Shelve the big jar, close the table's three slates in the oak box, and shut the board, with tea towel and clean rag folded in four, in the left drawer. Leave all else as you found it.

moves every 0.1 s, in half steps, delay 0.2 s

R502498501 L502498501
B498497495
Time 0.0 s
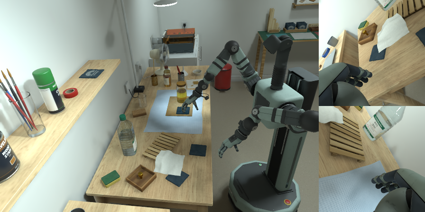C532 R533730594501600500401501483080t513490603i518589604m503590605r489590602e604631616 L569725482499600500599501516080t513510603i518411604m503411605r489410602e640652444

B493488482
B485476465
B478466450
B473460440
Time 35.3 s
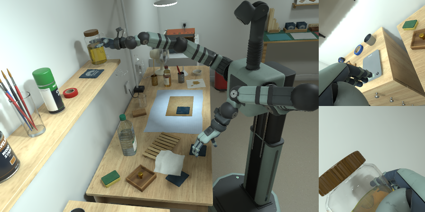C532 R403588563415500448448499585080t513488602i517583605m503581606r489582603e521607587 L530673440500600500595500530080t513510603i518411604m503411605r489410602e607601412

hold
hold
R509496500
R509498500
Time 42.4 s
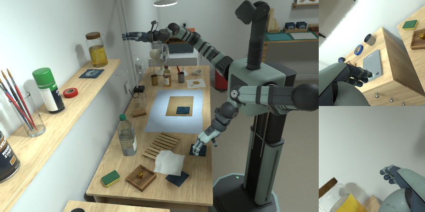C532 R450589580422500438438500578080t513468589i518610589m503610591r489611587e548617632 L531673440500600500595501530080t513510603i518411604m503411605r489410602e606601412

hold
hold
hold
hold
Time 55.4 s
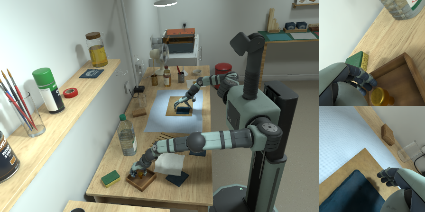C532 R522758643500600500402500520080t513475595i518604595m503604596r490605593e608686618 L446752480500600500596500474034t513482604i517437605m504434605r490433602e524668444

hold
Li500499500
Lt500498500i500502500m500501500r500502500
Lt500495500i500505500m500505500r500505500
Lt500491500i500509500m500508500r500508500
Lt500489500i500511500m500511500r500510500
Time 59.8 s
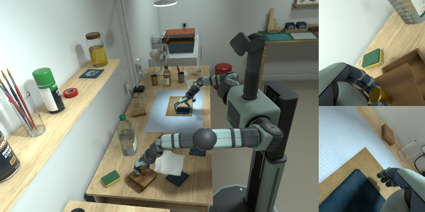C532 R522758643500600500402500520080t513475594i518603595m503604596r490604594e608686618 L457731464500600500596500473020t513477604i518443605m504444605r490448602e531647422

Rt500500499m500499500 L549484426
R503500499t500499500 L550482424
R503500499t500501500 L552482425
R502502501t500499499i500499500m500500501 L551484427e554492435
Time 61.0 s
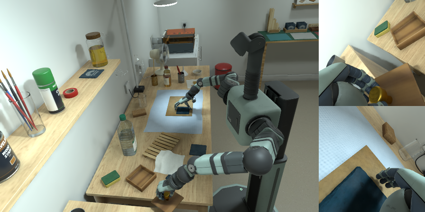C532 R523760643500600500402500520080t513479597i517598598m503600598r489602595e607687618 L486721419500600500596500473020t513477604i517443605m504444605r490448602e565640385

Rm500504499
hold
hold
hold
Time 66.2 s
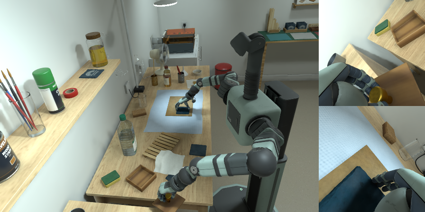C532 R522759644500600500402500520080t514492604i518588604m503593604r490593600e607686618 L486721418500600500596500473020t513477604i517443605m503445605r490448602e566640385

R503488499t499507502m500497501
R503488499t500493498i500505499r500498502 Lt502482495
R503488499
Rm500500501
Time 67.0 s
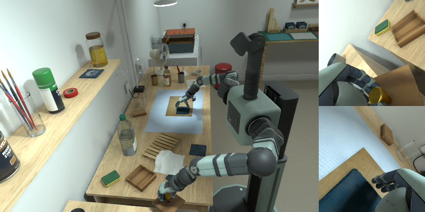C532 R523756644500600500402500520080t513489603i518590604m503590605r490591602e608685618 L486721418500600500596500473020t511477605i517444605m504444604r490448602e566640385

R503504499505500498500t500497498i500503498m500503498r500503498
R501506498507500499500t500497499m500501500r500501499
R501508498507500499500t500496498i500503498m500504498r500504498
R500510500507500499500t500495497i500506497m500506497r500506496
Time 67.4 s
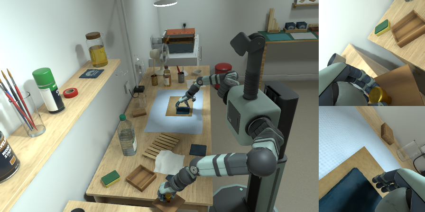C532 R523757644501600503402501520080t513487602i518591603m503591604r490592601e608685618 L486721418500600500596500473020t512477604i517444605m504444604r490448602e566640385

R500508500t499494496i500507496m500507495r500507496
R503508499
R503506499t500497498r500503498 Lt504482494m500505498
hold
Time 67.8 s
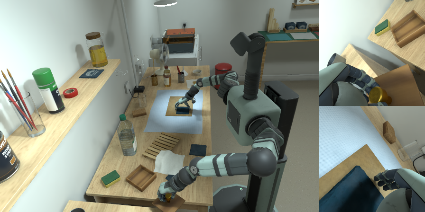C532 R522760644502600507402500520080t513481599i518597600m503598601r490598597e607685618 L486721418500600500596500473020t512477604i517444605m504444604r490448602e566640385

hold
hold
R503500499
hold
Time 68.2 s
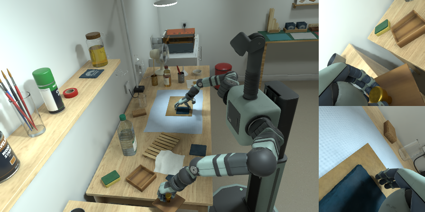C532 R522760644502600507402500520080t513480598i518599598m503599599r489600596e607685618 L486721418500600500596500473020t513477604i517443605m504445604r490448602e566640385

R503502499
R503504499
R503504499
R501504498
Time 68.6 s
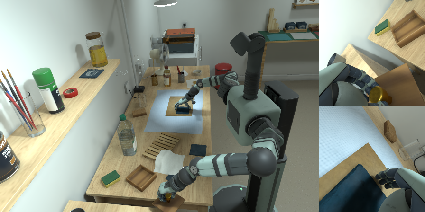C532 R523761644502600507402500520080t513480598i518599598m503599599r489600596e607686618 L486721418500600500596500473020t514477604i517443605m504445604r490448602e566640385

R501504498
hold
R503502499
R503506499
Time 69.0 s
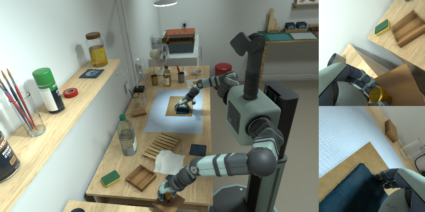C532 R522762644502600507402500520080t513480598i518599598m503599599r489600596e607686618 L486721418500600500596500473020t514477604i517443605m504445604r490448602e566640385

R503506499m501500501 Lt501482494
R502498501500500500500
R502498501
hold
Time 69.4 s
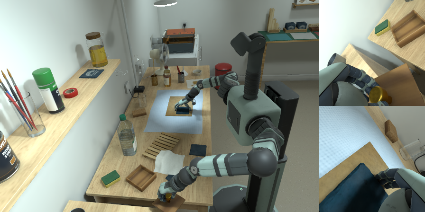C532 R523762644501600507402499520080t513479598i518599598m503600599r489600596e607686618 L486721418500600500596500474020t513477604i517443605m504445604r490448602e566640385

hold
hold
hold
R503502499499500497500
hold
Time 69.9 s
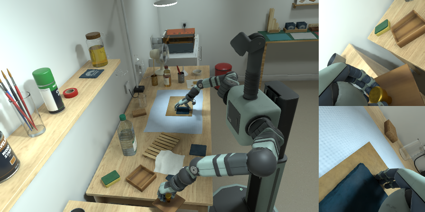C532 R522762644501600507402499520080t513479598i518599598m504600600r489600596e607686618 L486721418500600500596500473020t513477604i517443605m504445604r490448602e566640385

Rm499500500
hold
Rm500499500
hold
Rt500502501i500498501m500498501r500499501
Rt500505503i500494504m500494504r500495503
R503502499t500509505i500491506m500491506r500492505
Rt500510505i500493504m500489506
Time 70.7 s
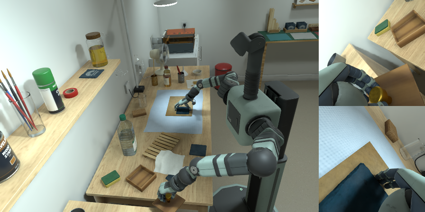C532 R522762644501600507402500520080t513480598i518598599m503600599r489599597e607686618 L486721418500600500596500474020t513477604i517443605m504445604r490448602e566640385

Rt500502501i500493503m500493503
Rt500497497i500497501m501491503r500495502
Rt500507502i500494502m501494501r500495501
Rt500515505
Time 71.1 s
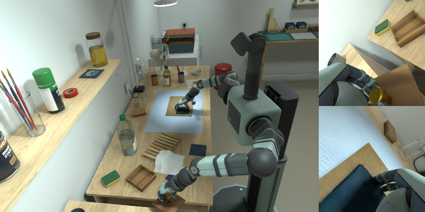C532 R522762644500600507402499520080t513481600i518594602m503597602r489592601e607686618 L486721418500600500596500474020t513477604i517443605m504445604r490448602e566640385

Ri500495502r500501500
Rm500495501r500498501
Rr500501500
Rt501512504i500493502r500499500
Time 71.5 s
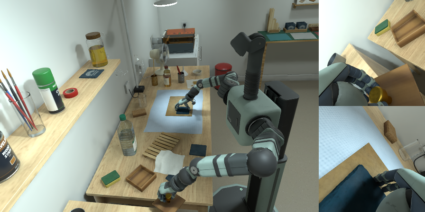C532 R522761644501600507402500520080t512484601i518594602m503596602r489592601e607686618 L486721418500600500596500473020t513477604i517443605m504445604r490448602e566640385

Ri500493503 Li500514495m500504499
hold
hold
hold
hold
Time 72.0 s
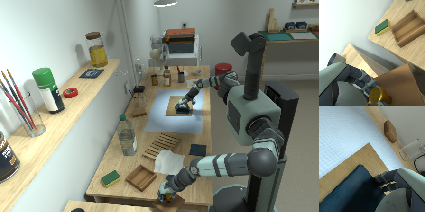C532 R522761644501600507402500520080t512484601i518594602m503596602r489593601e607686618 L486721418500600500596500473020t512477604i518444605m504444604r490448602e566640385

Lt504483495
hold
hold
hold
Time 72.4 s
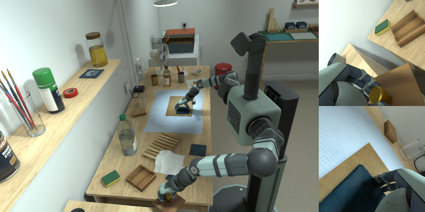C532 R522761644501600507402500520080t512484601i518594602m503596602r489593601e606686618 L486721418500600500596500473020t513477604i519444605m504445604r490448602e566640385

R504506500
hold
R504504502
R504502500
R504500500
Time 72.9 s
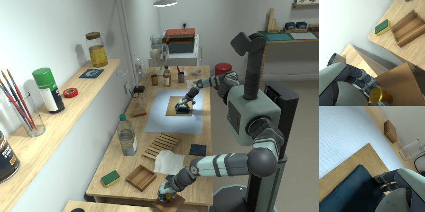C532 R522761644502600507402500520080t512485601i517594602m503595602r489592601e606686618 L486721418500600500596500473020t514477604i519444605m504445604r490448602e566640385

R504498500
R504498500
R504498500
R502498501
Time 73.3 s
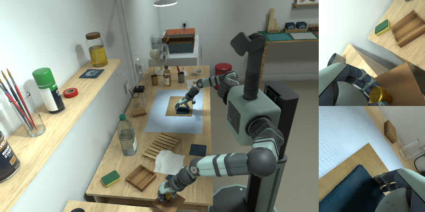C532 R522761644502600507402501520080t513487602i518593603m503594603r489592601e607685618 L486721418500600500596500473020t514477604i519444605m504445604r490448602e566640385

R502498501
R502498501t501507502i500494502
Lt502482494i498514495
R503500499t500506502
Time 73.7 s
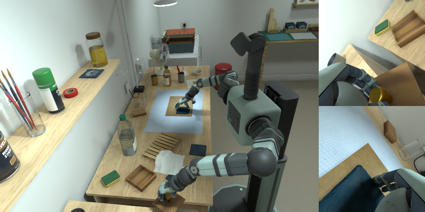C532 R522760644502600507402501520080t513489603i518592603m503593603r489592601e607685619 L486721418500600500596500473020t514477604i519444605m504445604r490448602e566640385

Ri500496501
hold
Rt500506501i500496501m500499500
Rt500507502i500495502m500499501
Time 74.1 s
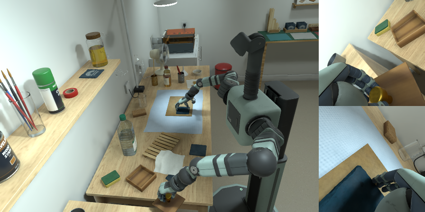C532 R522760644502600507402501520080t512491604i518590603m503592603r489592601e607685619 L486721418500600500596500473020t514477604i517444605m503445604r490448602e566640385

Rt500508502m500498501
Rt500511503i500491503m500495502
Rt501512503i500491503m500494502
R506504501500504500500t501512502
R509504500500510500500t501505501i500496501 Lt501482495
